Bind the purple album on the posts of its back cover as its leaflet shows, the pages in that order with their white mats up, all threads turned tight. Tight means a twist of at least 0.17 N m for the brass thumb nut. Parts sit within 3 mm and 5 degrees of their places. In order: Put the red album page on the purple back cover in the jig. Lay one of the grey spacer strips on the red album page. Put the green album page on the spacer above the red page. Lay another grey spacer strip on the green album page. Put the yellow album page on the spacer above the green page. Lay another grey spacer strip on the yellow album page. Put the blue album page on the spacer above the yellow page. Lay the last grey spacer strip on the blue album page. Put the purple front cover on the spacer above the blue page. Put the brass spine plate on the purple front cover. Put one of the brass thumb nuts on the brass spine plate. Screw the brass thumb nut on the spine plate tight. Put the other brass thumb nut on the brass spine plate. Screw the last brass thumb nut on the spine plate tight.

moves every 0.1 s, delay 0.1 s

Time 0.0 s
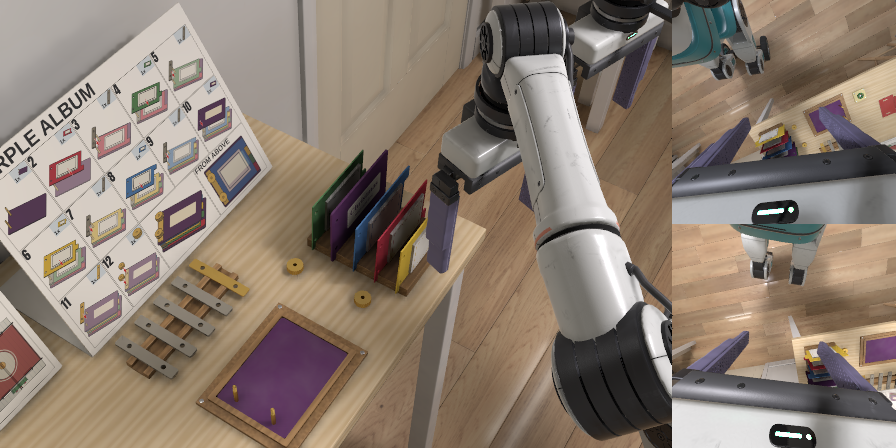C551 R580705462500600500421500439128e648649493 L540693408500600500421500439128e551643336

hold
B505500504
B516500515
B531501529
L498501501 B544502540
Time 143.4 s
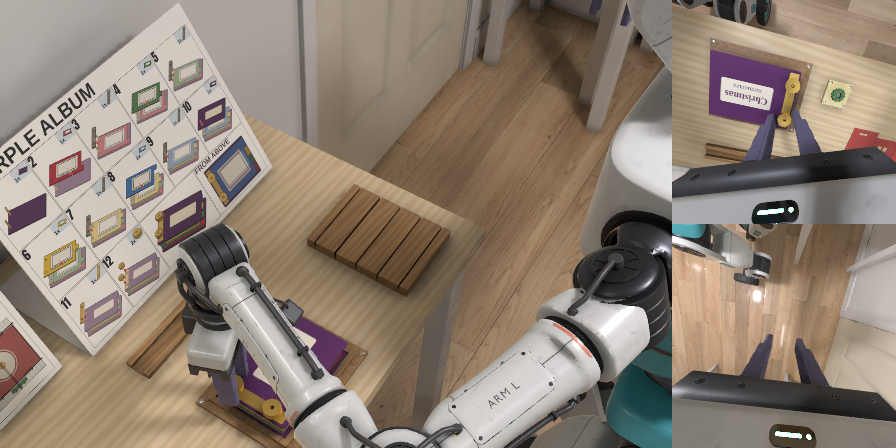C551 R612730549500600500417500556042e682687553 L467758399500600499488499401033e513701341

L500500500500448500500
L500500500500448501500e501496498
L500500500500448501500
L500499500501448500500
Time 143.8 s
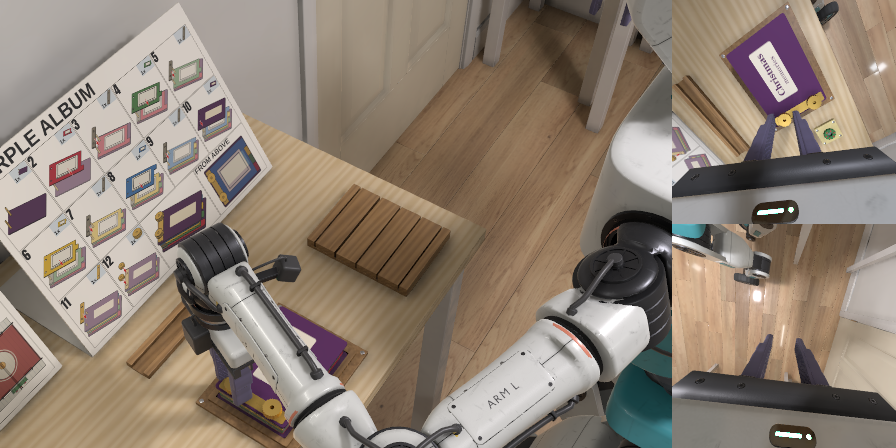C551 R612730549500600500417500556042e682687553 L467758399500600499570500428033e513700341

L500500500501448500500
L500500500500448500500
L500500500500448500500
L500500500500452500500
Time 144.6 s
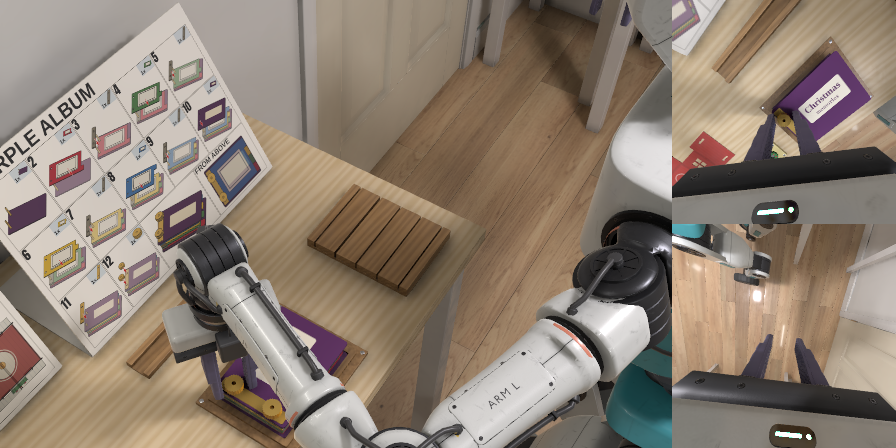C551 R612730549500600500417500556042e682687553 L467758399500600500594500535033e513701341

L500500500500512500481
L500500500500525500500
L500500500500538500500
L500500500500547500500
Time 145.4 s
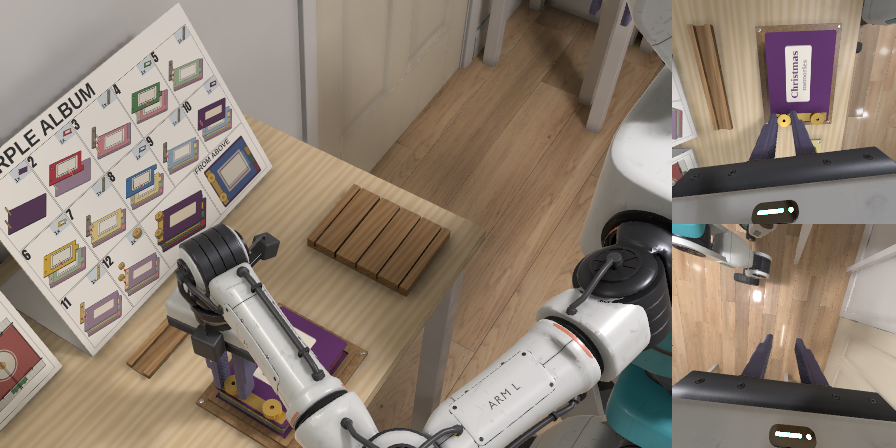C551 R612730549500600500417500556042e682687553 L467758399500600500578500437024e514701341

L499500500500552500500
L499500500500552500500
L499500501500552500500
L499500501500552500500
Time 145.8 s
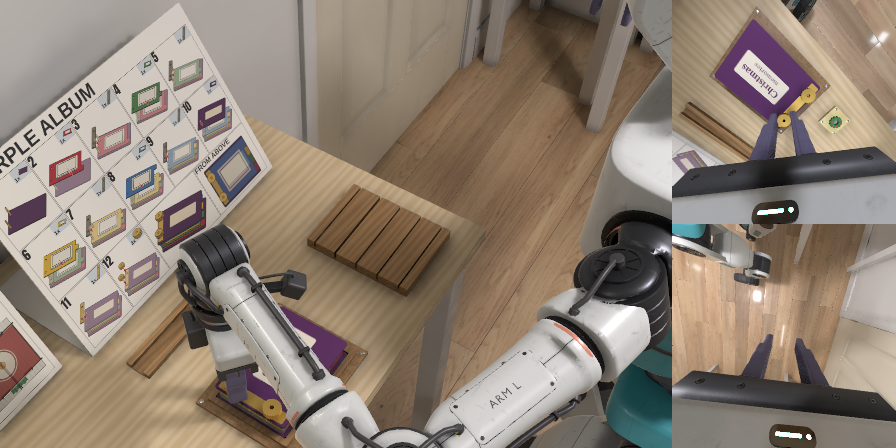C551 R612730549500600500417500556042e682687553 L467758399500600500520500402024e514701341

L499500501500552500500
L499500501500552500500
L499500501500552500500
L499500501500552500500
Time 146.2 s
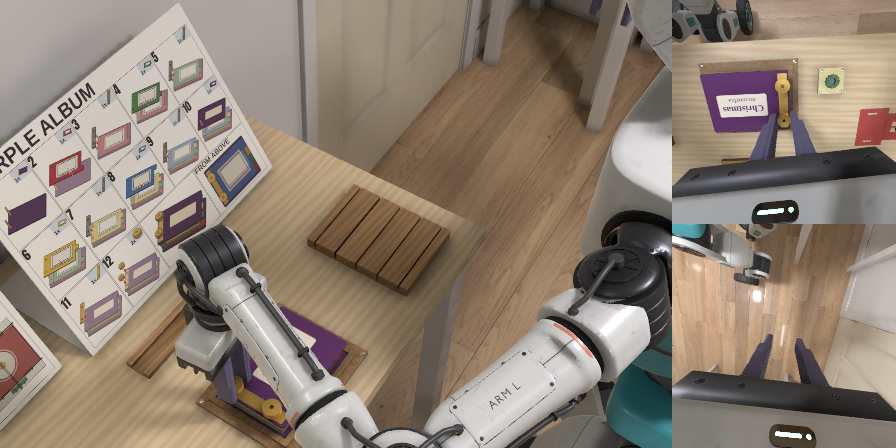C551 R612730549500600500417500556042e682687553 L467758398500600499436500423024e513701341

L500500502500552500500
L500500502500553500500
L500500502501553500500e500496499
L500500502501552500500
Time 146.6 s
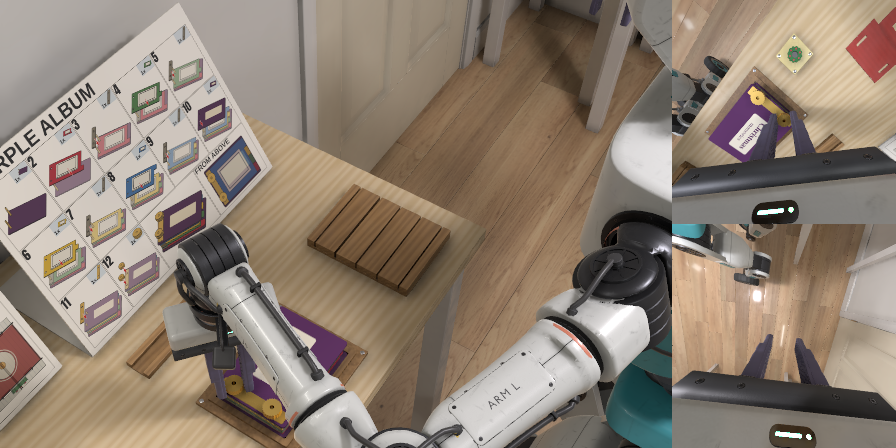C551 R612730549500600500417500556042e682687553 L467758398500600499402500482024e513701341

L500500502501552500500
L500500502500552500500
L500500502500552500500
L500500502501553499500
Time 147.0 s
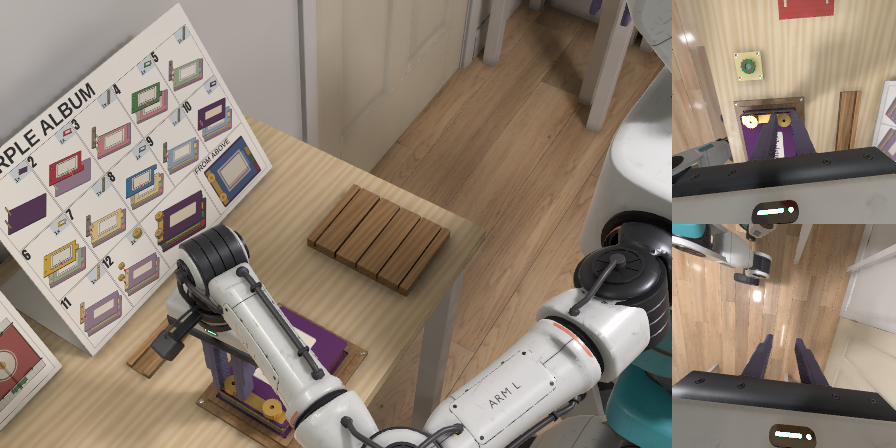C551 R612730549500600500417500556042e682687553 L467758398500600499418500557024e513700341

L501500502501553499500
L501500501500552500500
L501500501500552500500
L501500501500552499500
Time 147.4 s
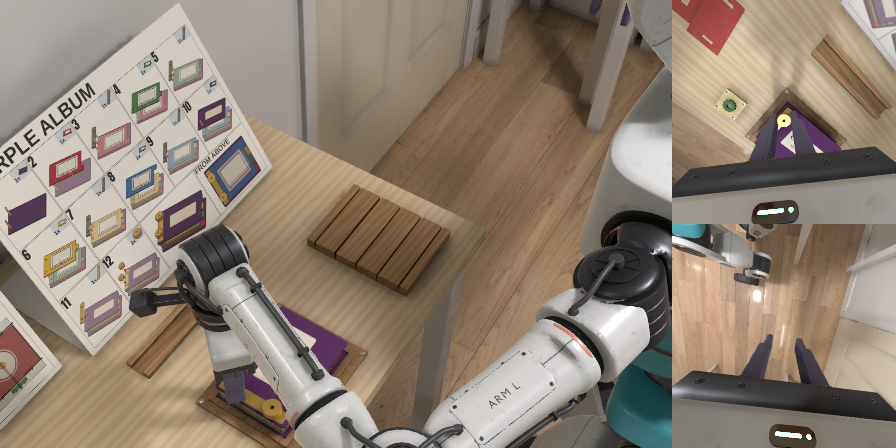C551 R612730549500600500417500556042e682687553 L467758399499600499483500599024e514701341

L501500501500552499500
L501500501500549499500
L501500501500530500500
L500500500500510500500
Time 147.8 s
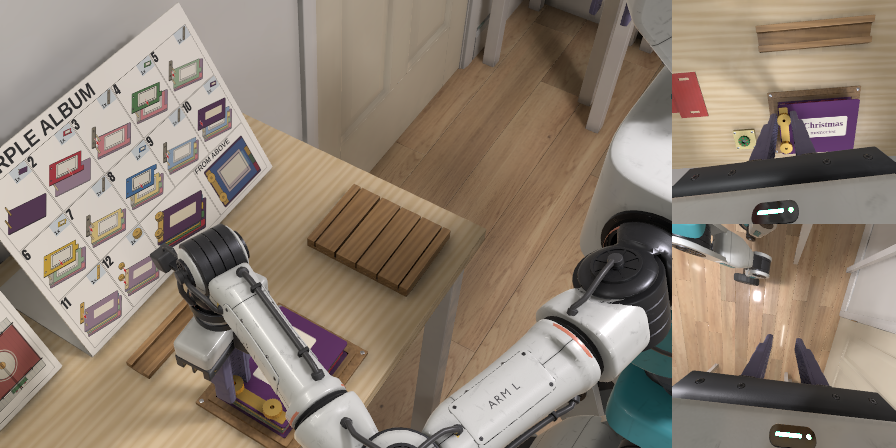C551 R612730549500600500417500556042e682687553 L467758399500600500562500579024e514701341

hold
hold
L500500500500498500510e500495499
L500500500500495500500e500497500
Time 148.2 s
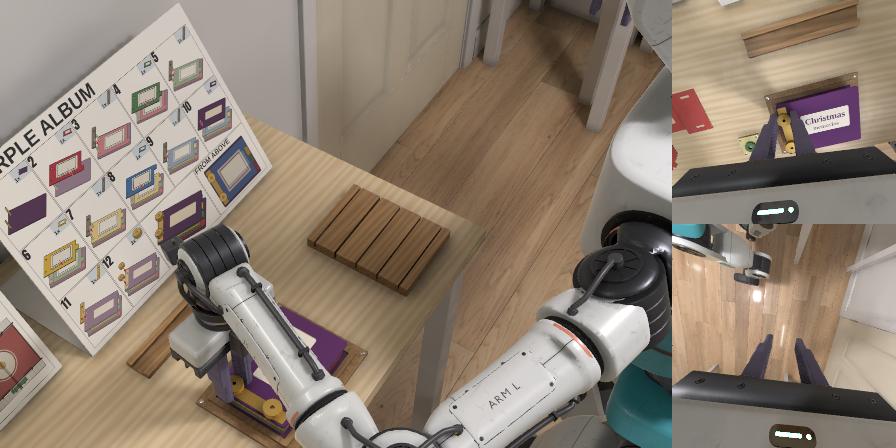C551 R612730549500600500417500556042e682687553 L467758399500600500564500577024e514700341

L500500500500488500500
L500500500500479500500
L500500500500465500500
L500500500500453500500
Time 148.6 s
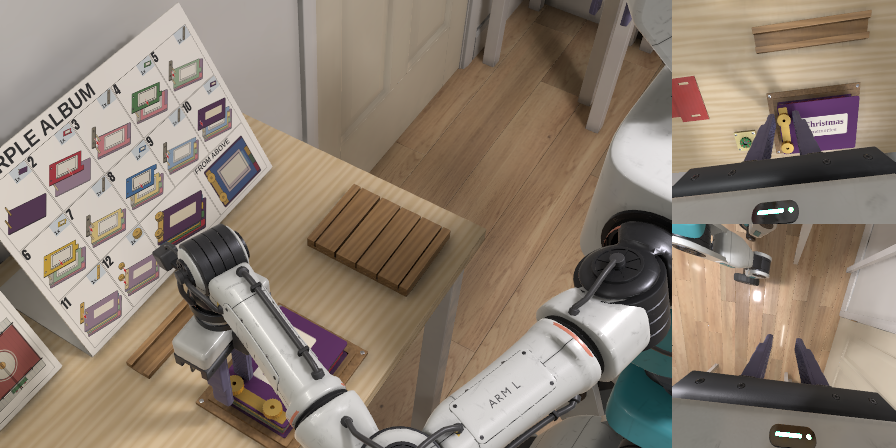C551 R612730549500600500417500556042e682687553 L467758399500600500543500590034e514700341

L500500500500449500500
L500500500500448500500
L500500500500448500500
L500500500500448500500
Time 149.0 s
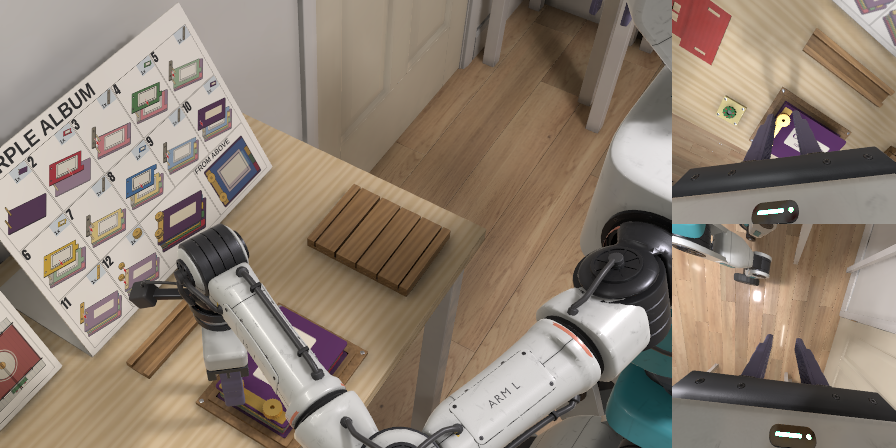C551 R612730549500600500417500556042e682687553 L467758399500600500467500594034e513701341

L500500500500448500500e500496499
L500500500500448500500
L500499500500448500500
L501500500500448500500
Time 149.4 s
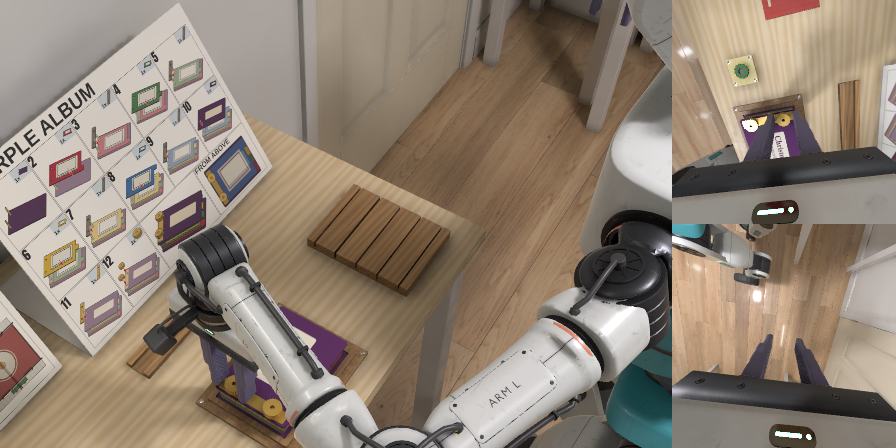C551 R612730549500600500417500556042e682687553 L467758399500600500414500552034e514700341

L500500500500448500500
L500500500500448500500
L500500500500448500500
L500500500500448500500
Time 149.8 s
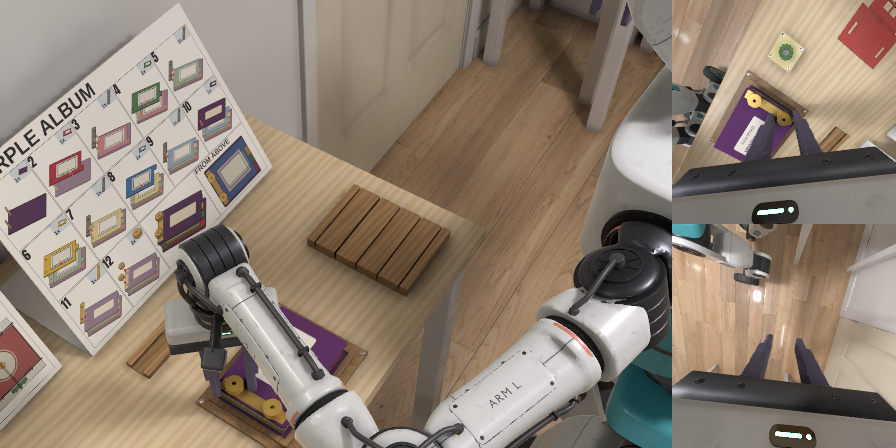C551 R612730549500600500417500556042e682687553 L467758399500600500403500475034e514700341

L500500500500448500500
L500501500500448500500
L500500500500448500500
L500500500500448500500
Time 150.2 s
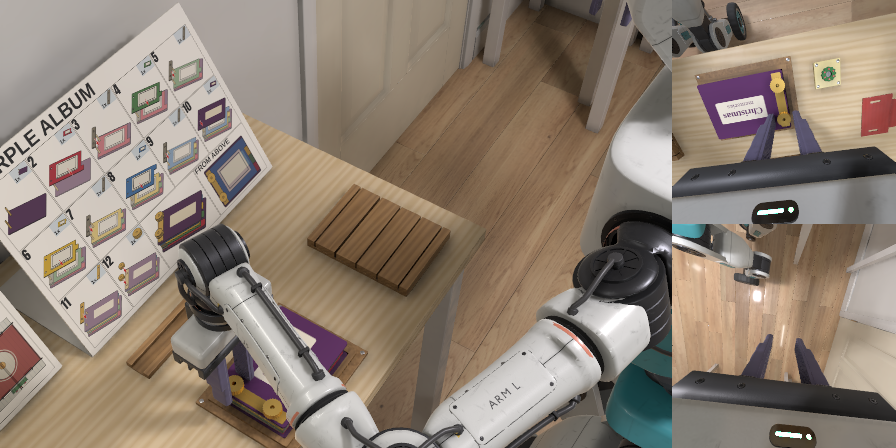C551 R612730549500600500417500556042e682687553 L467758399500600500459500409034e514701341

L500500500500448500500
L500500500500448500500e500496499
L500500500500448500500
L500500500500448500500
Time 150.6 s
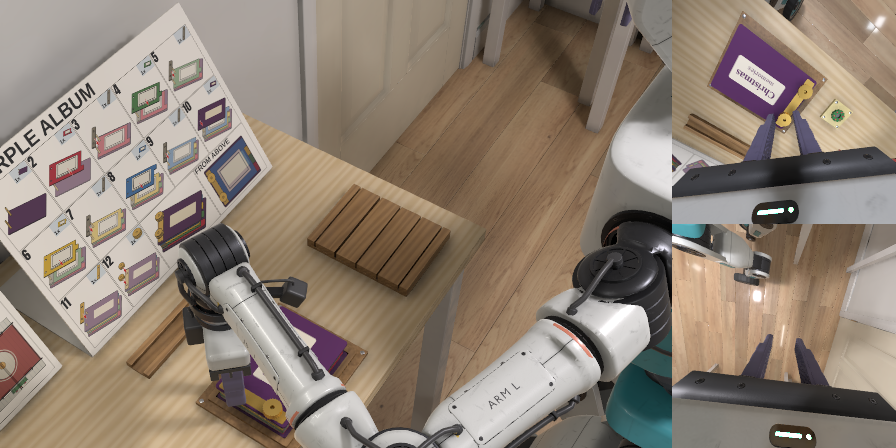C551 R612730549500600500417500556042e682687553 L467758399500600499536499407034e513700341

L500500500500448500500
L500500500500448500500
L500500500500448500500
L500500500500448501500
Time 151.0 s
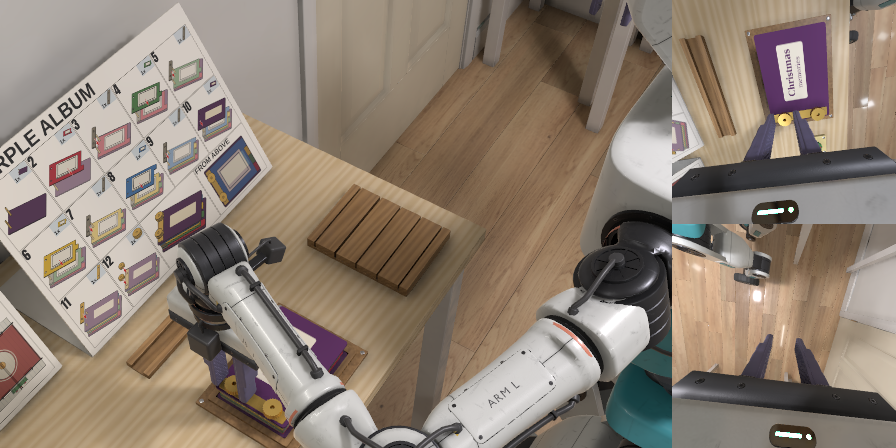C551 R612730549500600500417500556042e682687553 L467758399500600499592499460034e513701341

L500500500500448501500
L500500500501451500500
L500500500501469500500
hold
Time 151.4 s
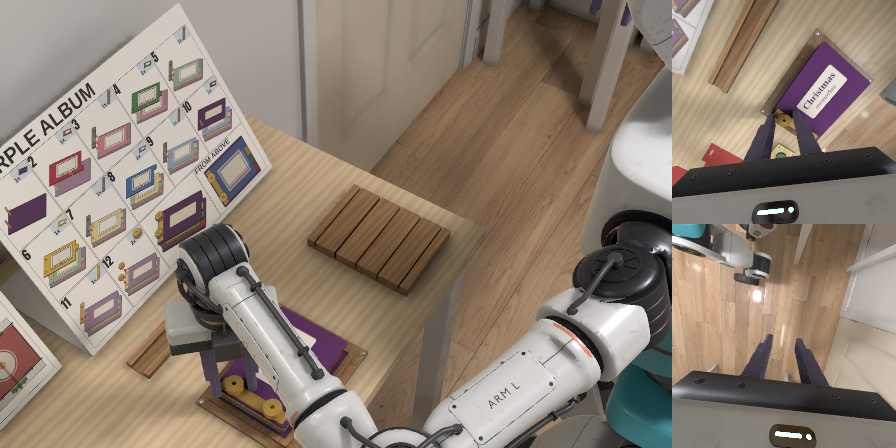C551 R612730549500600500417500556042e682687553 L467758399500600500596500526034e513701341

hold
hold
L500500500500512500480
L500500500500525500500
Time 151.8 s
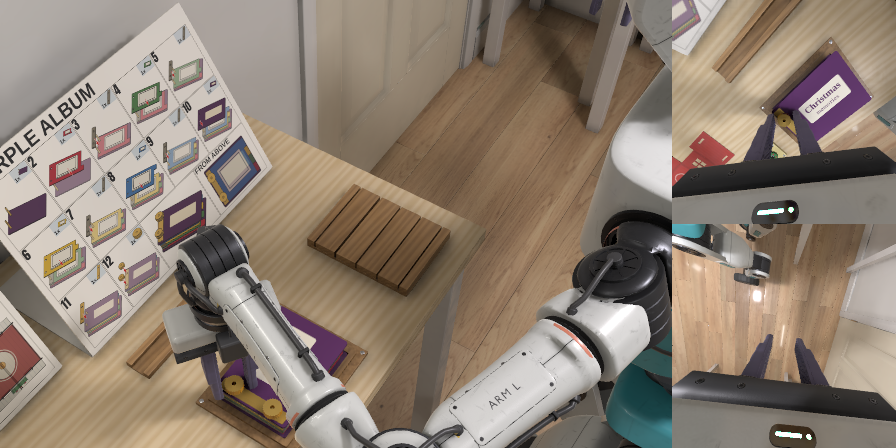C551 R612730549500600500417500556042e682687553 L467758399500600500594500533034e514701341

L500500500499538500500
L500500500499547500500
L500500500500551500500
L500500500500552499500e500496499
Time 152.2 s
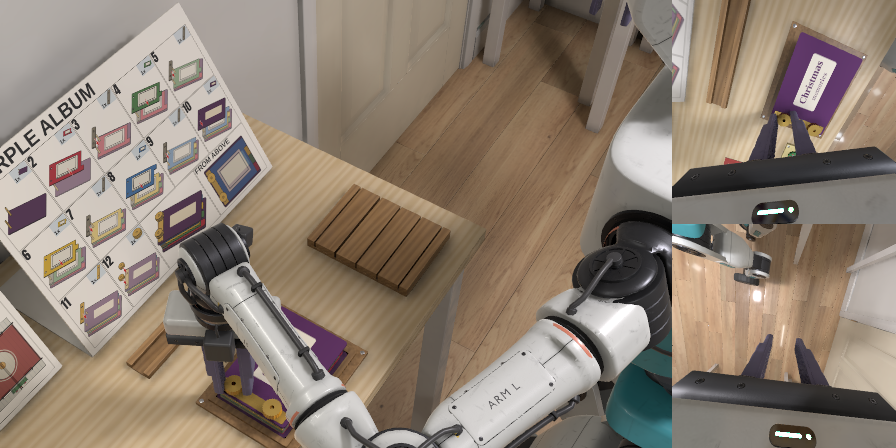C551 R612730549500600500417500556042e682687553 L467758399500600499598500482024e513701341

L500500500500552499500
L500500500500552500500
L500500500500552500500
L500500501500552500500
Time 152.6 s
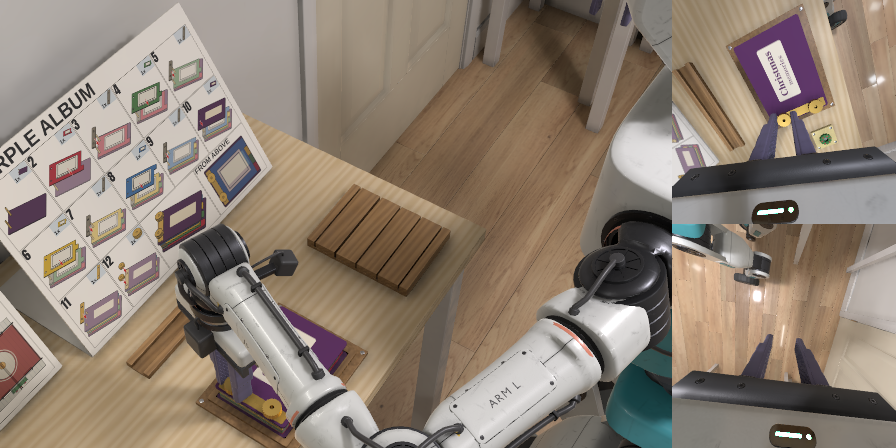C551 R612730549500600500417500556042e682687553 L467758399500600500557500418024e514700340

L499500501500552500500
L499500501500552499500
L499500501500552500500
L500500501500552500500
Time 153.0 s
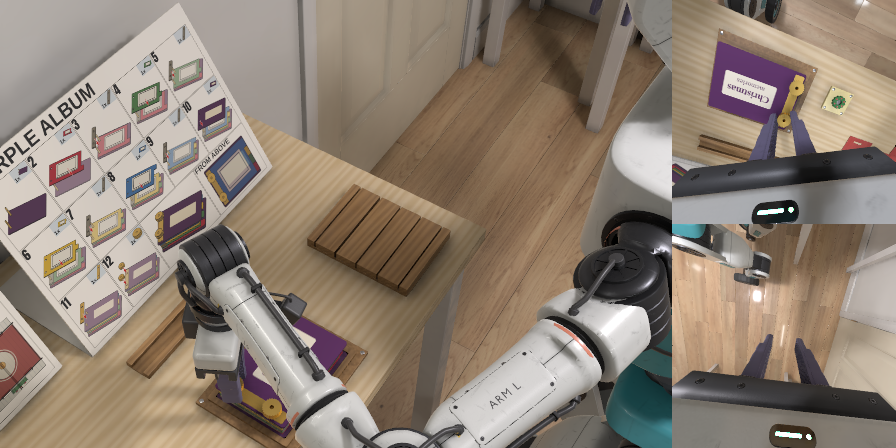C551 R612730549500600500417500556042e682687553 L467758399500600500481500402024e513701341

L500500501500552500500
L499500501500553500500
L499500501500553500500
L500500501500552500500e500496499
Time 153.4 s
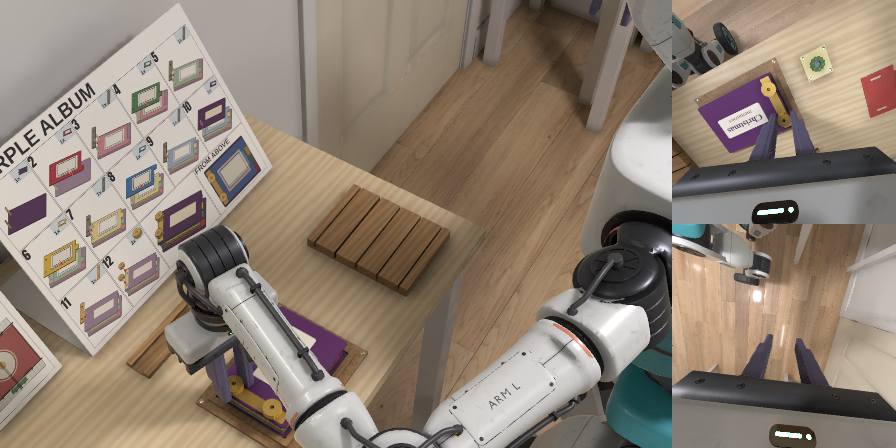C551 R612730549500600500417500556042e682687553 L467758398500600499411500454024e513701341

L500500502500552500500
L500500502500552500500
L500500501501552500500
L500500501501552500500
